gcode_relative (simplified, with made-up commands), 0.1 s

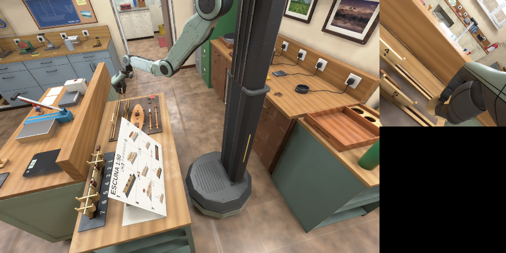R 607 -489 141, 0 -18 -98, 100 -5 1, 0, tips 19 47 148, 23 65 150, 8 54 76, -13 51 68. Base. Camera 373 736 796, -15 -72 -68, -96 27 -7

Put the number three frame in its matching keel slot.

G91 G1 X3.6 Y17.4 Z2.8 A0.1 B-0.2 C2.3 S0.0
